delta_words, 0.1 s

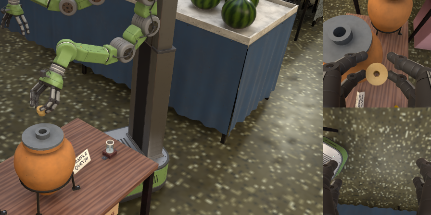R -719 1017 2134, -3 100 -6, -89 0 45, 126, tips 18 -74 147, 18 74 147, -18 74 147, -18 -74 147. L -391 971 1350, -33 73 -60, -88 -1 48, 30, tips 19 23 146, 18 -23 146, -18 -25 147, -18 25 147. Base. Camera 1344, 6 56 82, 99 -10 0

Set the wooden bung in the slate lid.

R right 0 tipaway 0 L right 15 up 28 near 45 tipaway 0 close 1t500500500i500500500m500511497r500490497 B500500500
